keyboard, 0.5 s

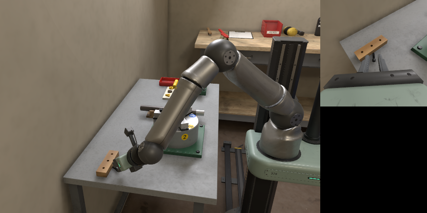R -150 626 818, -54 61 57, 72 -1 69, 25. Base. Camera 677, 0 44 90, 100 0 0

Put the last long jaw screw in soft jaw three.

> a1 f2
